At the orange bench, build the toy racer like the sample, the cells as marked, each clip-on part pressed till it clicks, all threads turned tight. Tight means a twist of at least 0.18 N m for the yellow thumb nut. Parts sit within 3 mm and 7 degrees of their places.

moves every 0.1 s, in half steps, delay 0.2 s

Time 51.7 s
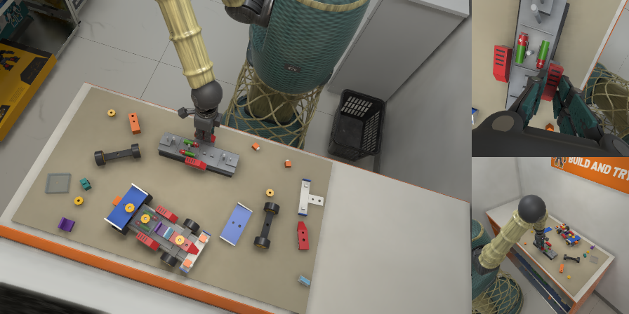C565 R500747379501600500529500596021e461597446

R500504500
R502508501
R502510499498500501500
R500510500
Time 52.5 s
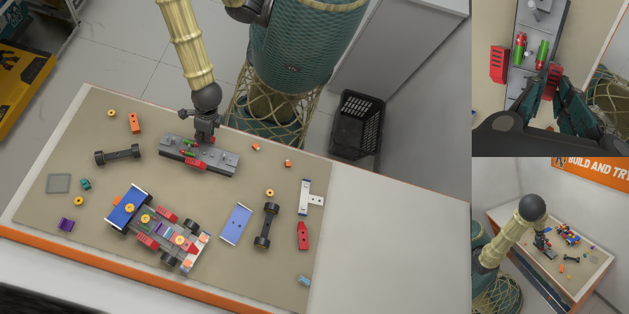C565 R500750379501600499529500596021e463598444

R500508500
R500508500
R500508500
R500508500e496506493
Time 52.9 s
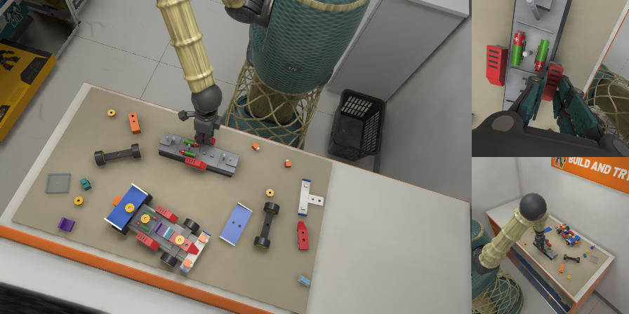C565 R500752379501600499529500596021e463598442

R500506500
R501506502
R502508501
R502510499
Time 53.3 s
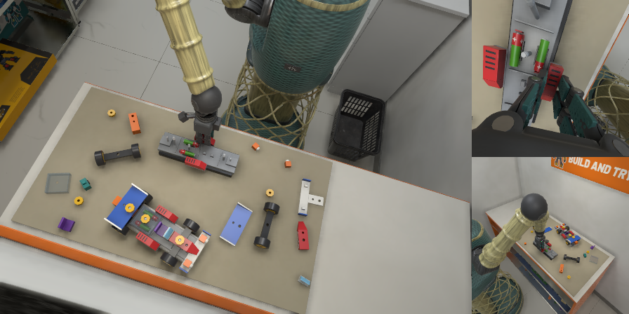C565 R500753379501600499529500596021e463599440

R500508500
hold
hold
R500504500
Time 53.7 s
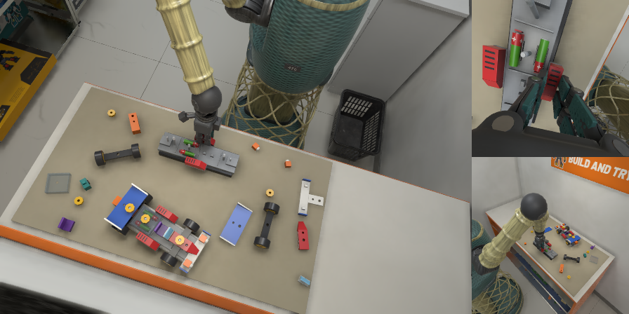C565 R500754379501600499529501596021e463599440

R500502500502500499510
R500502500502500499508
hold
R502500499501500502500
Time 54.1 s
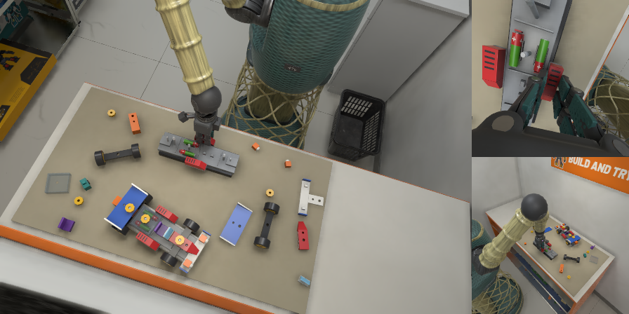C565 R500754379501600499529500596025e463599440

hold
hold
hold
hold
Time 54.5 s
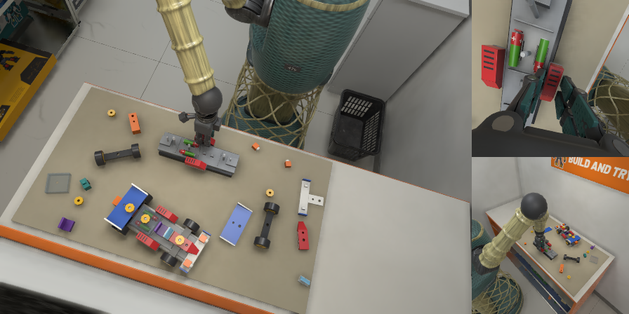C565 R501754379500600500529500596030e464599439

R500482500500502500500
R502462499500506500500
R505448495500516500500
R511442487500524500500
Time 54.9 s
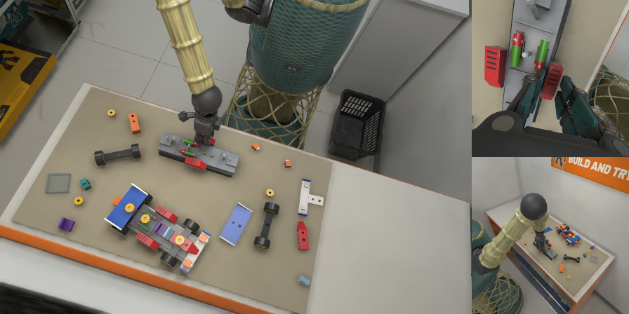C565 R500751379500600500531500595030e463598441

R523452471500528500500
R534464456500532500526
R543482439502536499500e550490453
R551494428502540499500e560496432
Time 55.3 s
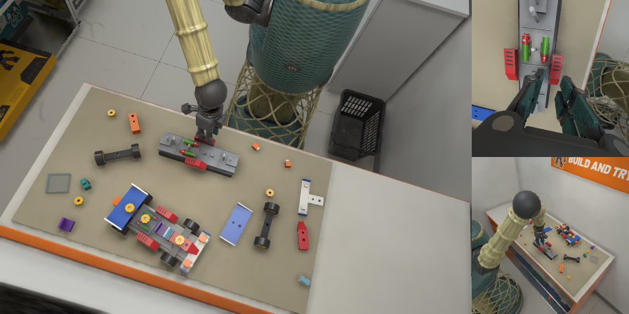C565 R504740375500600499548501588030e467594447

R559500420500546500500e573496424
R564500414500548500500
R564500414500548500500
R562500415498550501500
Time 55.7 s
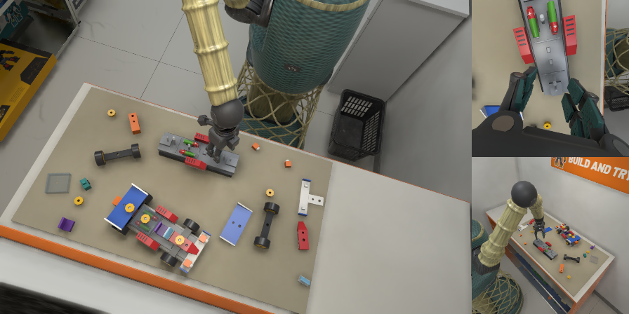C565 R516739358500600500574500567056e481592434

R562500415498550501500
R563500412498548499500
R563500412498548499500
R561502413500550500500
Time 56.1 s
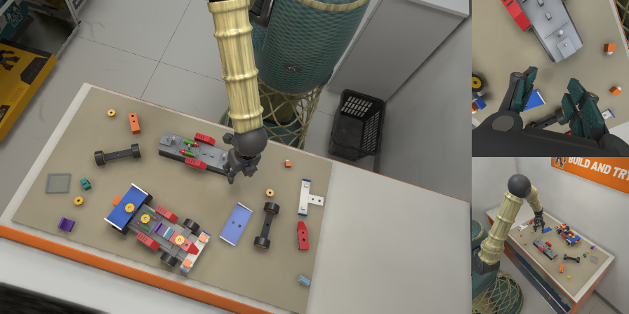C565 R528739341500600501592500539056e500593418

R563506412500550500500
R561512413498548501500
R555522421498546501500e570540446
R550528433498542501500
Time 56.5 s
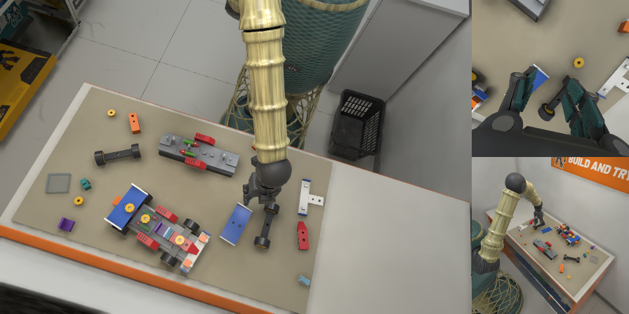C565 R544740319500600501600500498056e519599405

R536524451498530501500
R521516470498516499500
R507506488498508499500
R499502496
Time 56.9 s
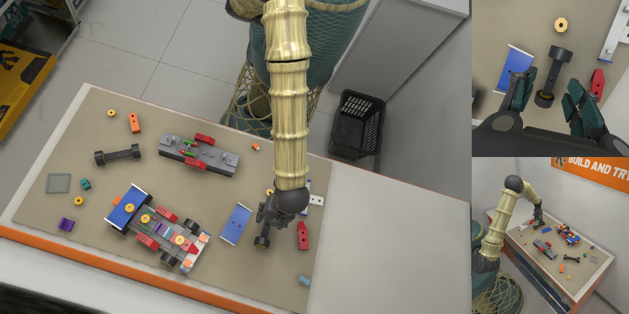C565 R554745306500600501596501471056e533607394

hold
hold
R504510499501498504485
R506522498503498510500
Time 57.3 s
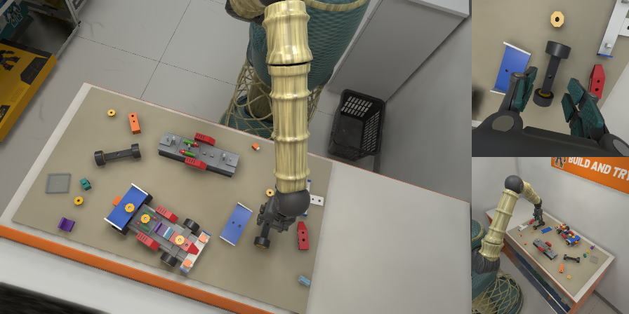C565 R554746305500600501595500469056e534609393

R508536498504500514500e534524480
R508540498504500515500e520530476
R500540500504500514500e510530475
R496534499503500512500e501524479
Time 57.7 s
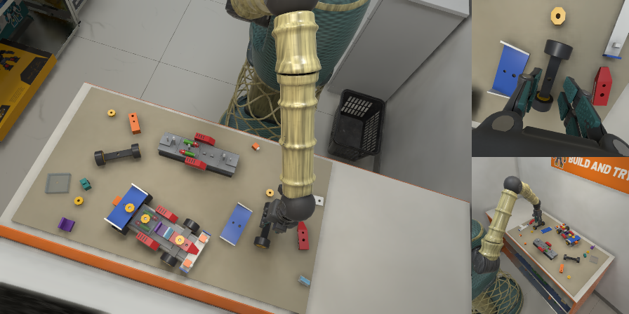C565 R555750304494600502595506469041e539612390

R496526501e491518484
R498518501e487510491
R499510502e490506494
Re496500499
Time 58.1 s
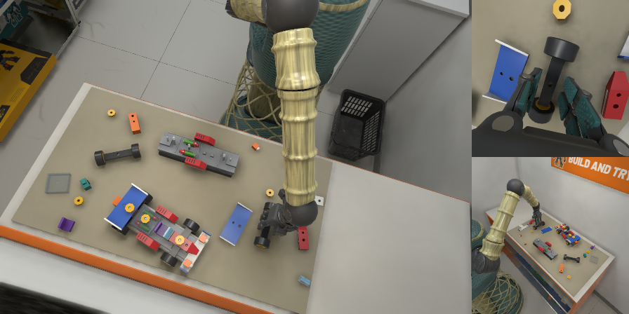C565 R555758304486599505594515470041e540618385

hold
R500498500498500501460
hold
hold
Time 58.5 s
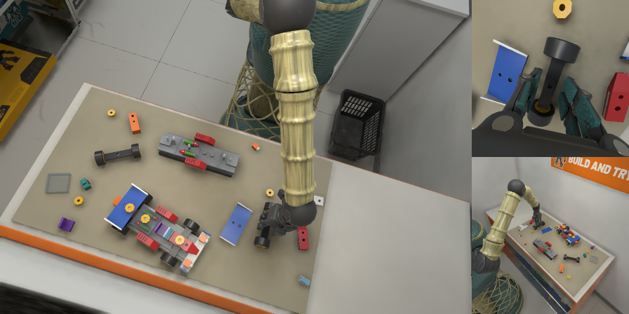C565 R555759305486599505594515470041e539618385

hold
hold
hold
R500484500
R500468500
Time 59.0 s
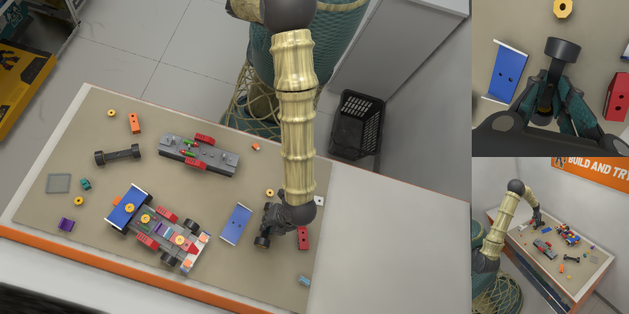C565 R555759305486599504594515470022e539618385

R499448504
R498436507501500498500
R493432512501500496500e468462534
R487440520499500496500e466462536
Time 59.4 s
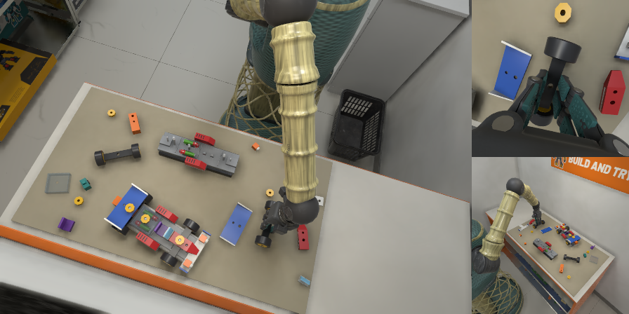C565 R555753305486599504594515470022e538614388

R480450526
R480460532499498498500
R477468539
R471476545501500498500
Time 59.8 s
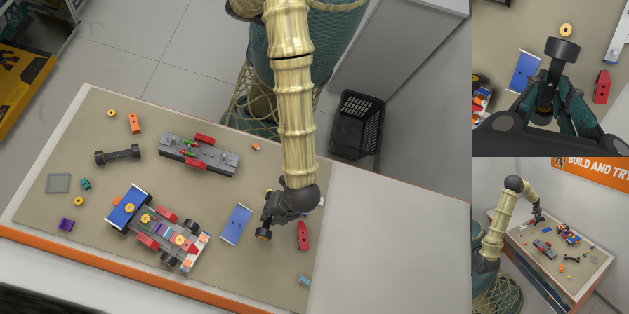C565 R552741308488599503595512470022e532606396

R466482551501500496500
R463490556499500496500
R458494565499500496500
R452498575501500496500
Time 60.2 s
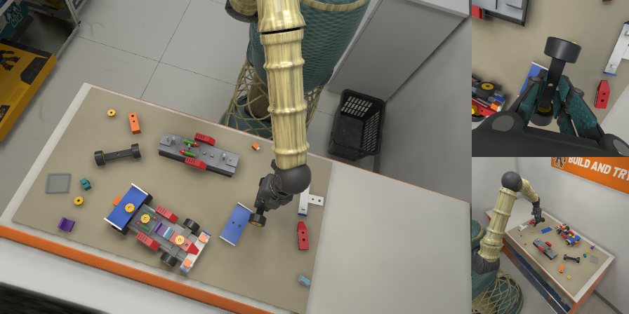C565 R546734319491600503595510470022e526598405

R447498581501500496500
R444498584499500496500e445472558
R446498583499500496500
R447500581501500496500
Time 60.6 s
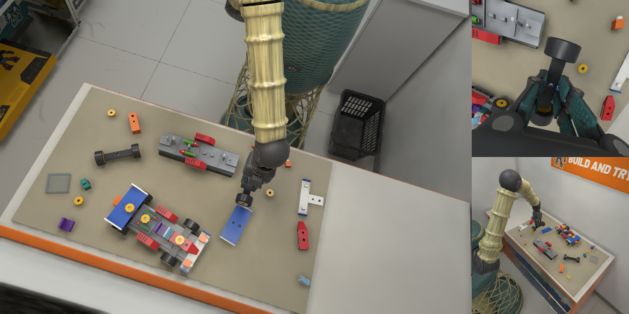C565 R536733332494600502595507470022e517591416

R449500578501498496500
R453502573499498496500
R465514555
R478528535502500499500
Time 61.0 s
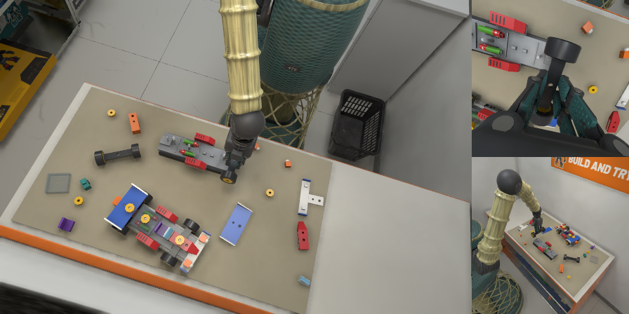C565 R523733353498600501596502471022e504586430

R493536512502500499500
R499532502
R501518502
hold
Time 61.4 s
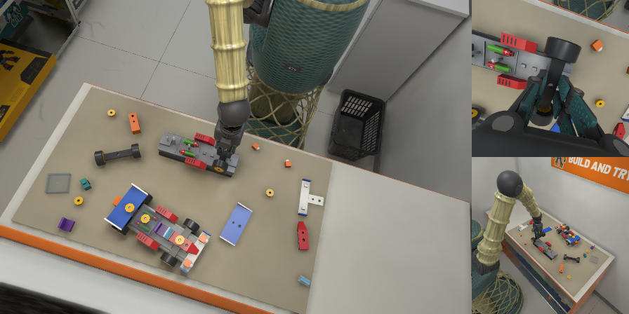C565 R517738361499600500596501471022e500586432

hold
hold
R499500498
R499504498499500498500
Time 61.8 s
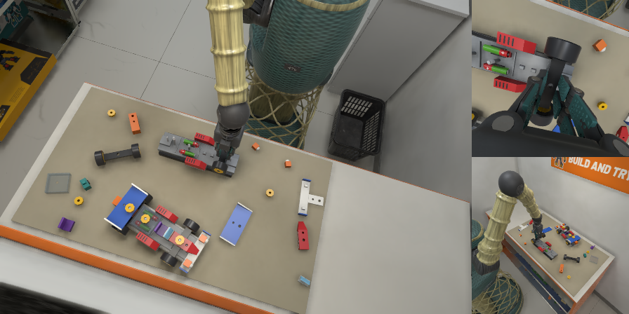C565 R517741362499600500596501471022e501586430

R499508498497500497500
R499510498
R500510500
R502510499
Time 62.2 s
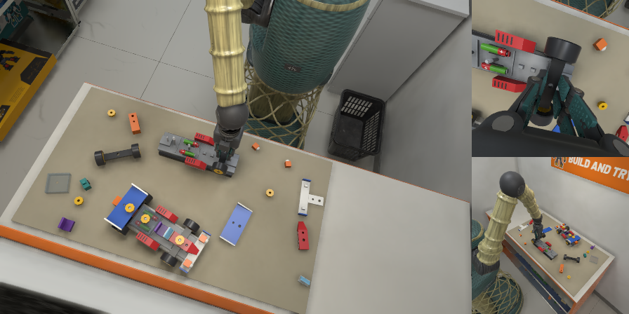C565 R517742361500600499596499471022e500587429

R502510499
R500510500
R500510500
R500512500
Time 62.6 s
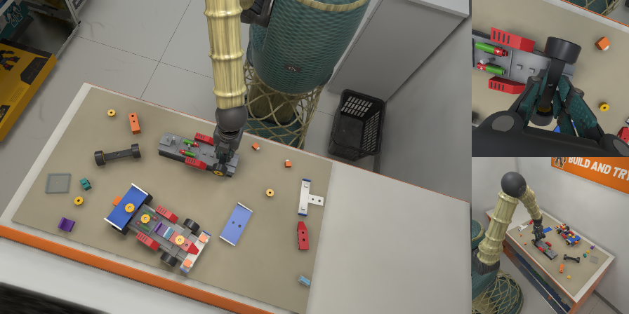C565 R517744361501600499596499471022e500588427

R500510500
R500510500
R500510500
R500510500
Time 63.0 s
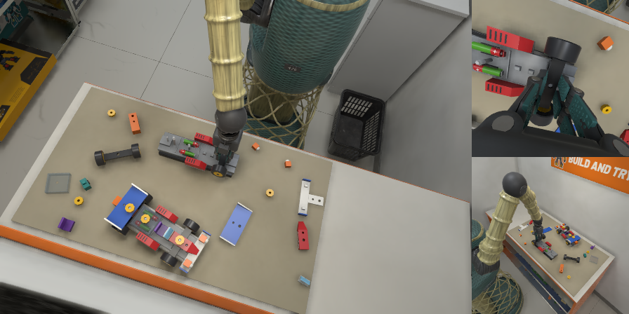C565 R517747361501600499596499471022e501589425

R502510499
R502510499
R500510500
R500510500e494506491
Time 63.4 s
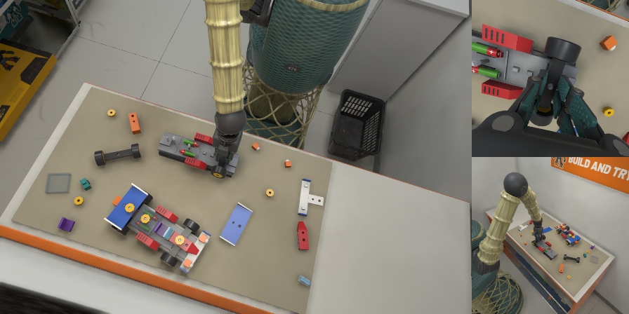C565 R517749361501600499596499471022e501590423

R500510500
R500512500
R502510499
R502510499
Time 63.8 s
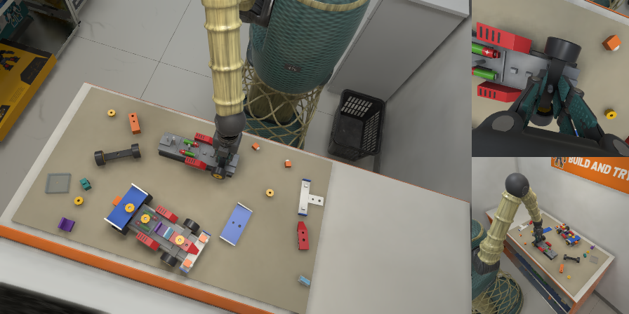C565 R517752361501600499596499471022e501591421

R500508500
R500506500
hold
hold
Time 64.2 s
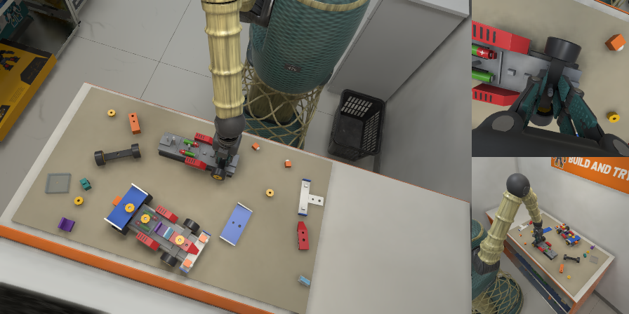C565 R517754361501600499596499471022e501592419

hold
hold
R501502502
hold
hold
R500500500
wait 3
R500500500500500500510
R500500500500500500507
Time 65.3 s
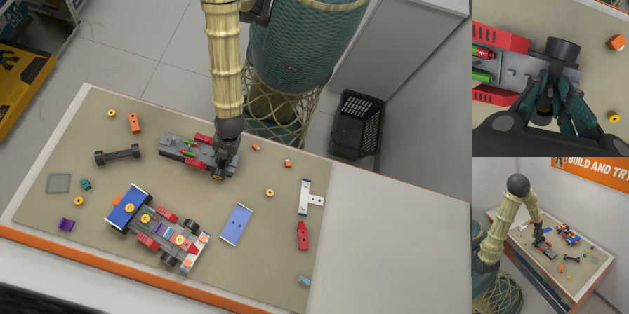C565 R517755361501600499596499471022e501593419

hold
R502500499
hold
hold
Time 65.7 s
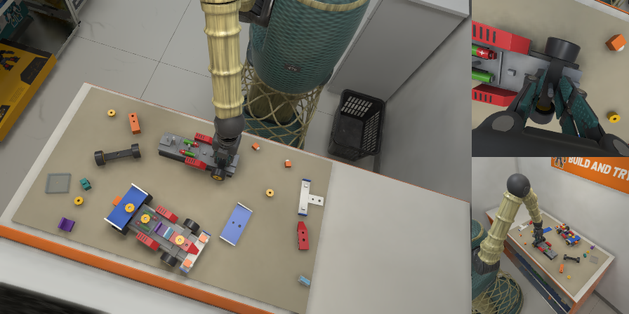C565 R517755361501600499596499471029e501593419

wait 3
R500498500
hold
hold
R502486501
R502470501
R498444501500502500500
R494426500500506500500
